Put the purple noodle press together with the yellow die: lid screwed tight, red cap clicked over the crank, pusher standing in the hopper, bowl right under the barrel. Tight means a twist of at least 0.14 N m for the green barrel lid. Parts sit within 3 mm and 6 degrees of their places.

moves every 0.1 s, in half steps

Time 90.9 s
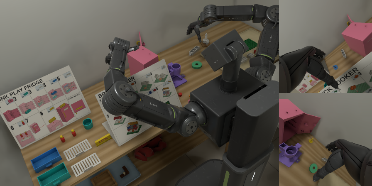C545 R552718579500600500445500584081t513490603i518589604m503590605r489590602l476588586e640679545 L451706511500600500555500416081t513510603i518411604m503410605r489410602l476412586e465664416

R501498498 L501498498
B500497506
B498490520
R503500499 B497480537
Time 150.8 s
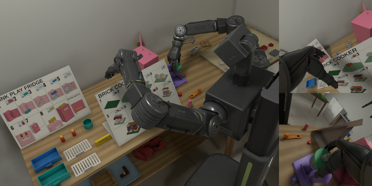C545 R526759568500600500453500412074t512496605i520583605m506583605r492534555l482532550e607707578 L454706488500600500574500433081t513510603i518411604m503410605r489410602l476412586e491664399

R503498499
hold
Rt500504500i500494500m500496500
Rt500505500i500493500m500495500
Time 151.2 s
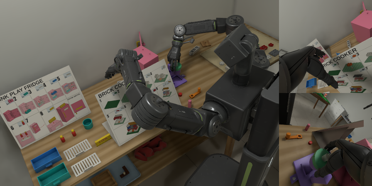C545 R526759568501600500454500411069t512498605i520579605m506581605r492534555l482532550e606707578 L454706488500600500574500433081t513510603i518411604m503410605r489410602l476412586e491664399

Ri500494500m500495500
Rt500504500i500493500m500495500
Rt500504500i500493500m500495500
Rt500504500i500498500m500495500
Rt501500500i500498500m500499500
Rt500506500i499495500m500498500
Rt501513500i499492500m500495499r500500498l500501498
Rt501517500i499490500m500493499l501500498
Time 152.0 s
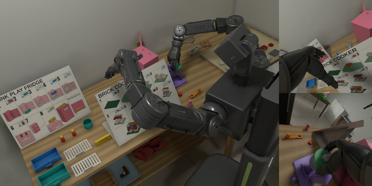C545 R526759568501600500454500411058t512503604i520574605m505575605r492534554l482533549e606707578 L454706488500600500574500433081t513510603i518411604m503410605r489410602l476412586e491664399

R503498499500512500500t501515500r500500497l501500498
R503500499500546500500t501516499i499489500m500492499l501500498
R502500501502584501500r500500498
R502500501502608501500r500500498l500500498e573472498
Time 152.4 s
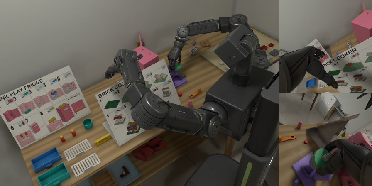C545 R526759568501600501431502428057t512504604i520574605m506574605r492534552l483533546e610706578 L454706488500600500574500433081t513510603i518411604m503410605r489410602l476412586e491664399

R502500501499618502500
R503500499499622502500r500500498l500500498
R503500499499622502500
R503500497499622502500r500501498l500501499e512456489
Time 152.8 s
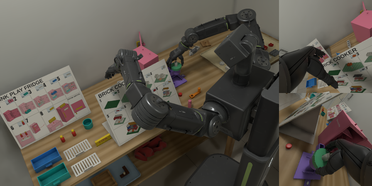C545 R526759568502600500401502489057t513504604i521574605m506574605r492534549l482533544e620698577 L454706488500600500574500433081t513510603i518411604m503410605r489410602l476412586e491664399

R503500497501620503500
R503500499501622503500
R503500499501624503500
R501500498502624501500t502515500r500501499l500501499e422474492
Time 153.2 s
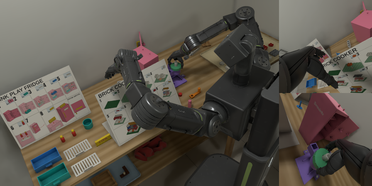C545 R526759568501600499417502555057t511504604i521574605m506575605r492534548l482534544e617694576 L454706488500600500574500433081t513510603i518411604m503410605r489410602l476412586e491664399

R500498500504614501500e412466486
R502498501504584499500
R504498501504550499500t507516500m498491500r499501499
R504500499503524499500
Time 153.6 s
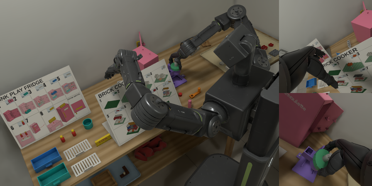C545 R525759568500600500447500585057t506504604i522572605m507575605r492535547l482535543e606690574 L454706488500600500574500433081t513510603i518411604m503410605r489410602l476412586e491664399

R506500502t512516500
hold
Rt514516500i496491500m498490499
hold
Rt513515500i497492500m498491499
R504500499500502500500t504507501i498496500m499496500
R503500499500500500500t498500500i500501500m500501500
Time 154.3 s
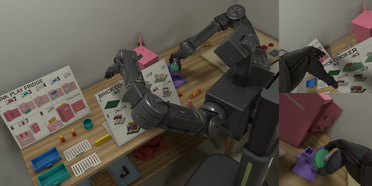C545 R525759568500600500449500586058t509504605i523572605m506576605r491536547l482535543e604690574 L454706488500600500574500433081t513510603i518411604m503410605r489410602l476412586e491664399

R501500498t498499500m500501500
Rt499498500i500502500m500502500
Rt500498500i500502500m500502500
Rt500496500i500504500m500504500
Rt502491500i499511500m500508500r500500501l500500502
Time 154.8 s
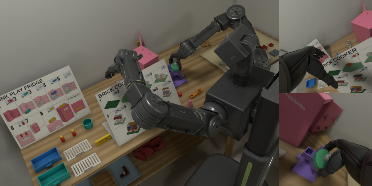C545 R525759568500600500449500586064t507500604i523576605m507579605r491536547l482535543e604690574 L454706488500600500574500433081t513510603i518411604m503410605r489410602l476412586e491664399

Rt504493500i498509500m499507500r500498505l500499503
Ri497506500r500499504l501498505
R503492499t503499500
R503482499r500499503l500500502
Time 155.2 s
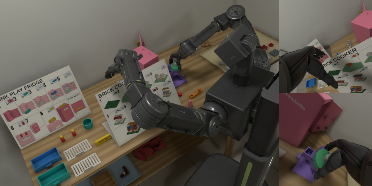C545 R525759568500600500450500586080t511493604i520586605m506586605r491535551l482533547e604690574 L454706488500600500574500433081t513510603i518411604m503410605r489410602l476412586e491664399

R503460499500496500500t501505500i500494500m500495500r500499504l500500503
R501434498500490500500t501511500i500489500m500489500l500500502e522468491
R500408500500482500500t501512500i500489500m500488500
R498388499500472500500t500511500i500490500m500488500
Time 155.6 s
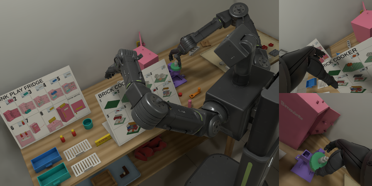C545 R525750568500600500446500584060t513503605i520575606m506576605r491534555l482533550e607686572 L454706488500600500574500433081t513510603i518411604m503410605r489410602l476412586e491664399

R497378497500466500500
R496374492500462500500t500506500i500498500m500497500
R497378484500468500500t500502500i500500499m500498500e529466485
R499386478500476500500t500504500i500496500m500496500e519452475
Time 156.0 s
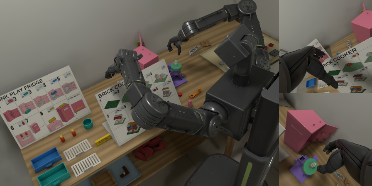C545 R524730567501600500430500572046t513511605i520570606m506569605r491534555l482533550e614680570 L454706488500600500574500433081t513510603i518411604m503410605r489410602l476412586e491664399

R502404477e512448470
R503428480t500503500i500498500m500498500e507458475
R503454486t500510499i499496500m500495499r500500498l501500499
R502478494500498500500t500502500i500498500m500498500r501500500l501500500
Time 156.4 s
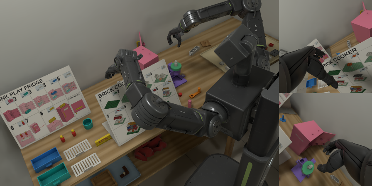C545 R524717564500600500426500568037t513515605i520566605m505565605r491534555l482533550e615673566 L454706488500600500574500433081t513510603i518411604m503410605r489410602l476412586e491664399

Rt500498500i500499500m500501500r500500501
Rm500502500r500500501l500500501
R503498499
hold
hold
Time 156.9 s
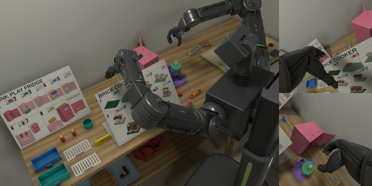C545 R524716564501600500426500567039t513514605i520565606m506565605r492534555l482533550e616673566 L454706488500600500574500433081t513510603i518411604m503410605r489410602l476412586e491664399

B495506494
B486515484
B476526473
B468534465
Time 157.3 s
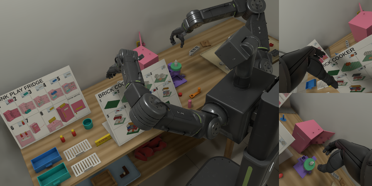C545 R529716560501600500429501570039t513514605i520565605m506565605r492534555l482533550e621673557 L456706487500600499571499430081t513510603i518411604m503410605r489410602l476412586e489664395

B462541459
R499498496500500500500 B459544456
B460544455
B463541458
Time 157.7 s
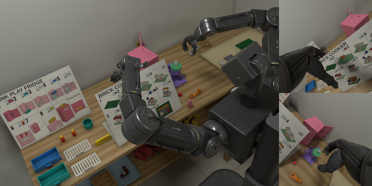C545 R542715543500600500437500578039t513514605i520565605m506565605r492534555l482533550e634673527 L461706479500600500563500422081t513510603i518411604m503410605r489410602l476412586e482664384

B468535464
B475526473
B485516484
hold
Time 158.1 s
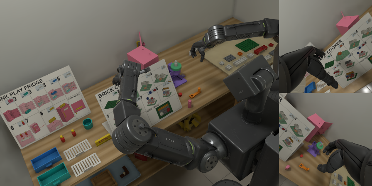C545 R550715527501600500445500584039t513514605i520565605m506565605r492534555l482533550e640673507 L463706472500600500555500416081t513510603i518411604m503410605r489410602l476412586e477664378

hold
hold
hold
hold
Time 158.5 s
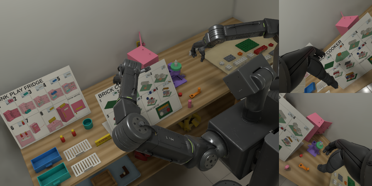C545 R551716529500600500445501584039t513514605i520565605m506565605r492534555l482533550e640673507 L463706474500600499555500416081t513510603i518411604m503410605r489410602l476412586e477664377

hold
hold
hold
hold
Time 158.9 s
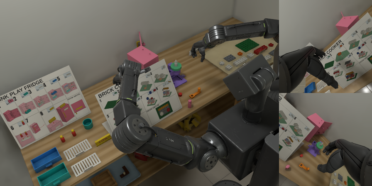C545 R550716528500600500445500584039t513514605i520565605m506565605r492534555l482533550e640673507 L463706473500600500555500416081t513510603i518411604m503410605r489410602l476412586e477664377

hold
hold
R509492493500498500500
R515490486500494500500e516494491
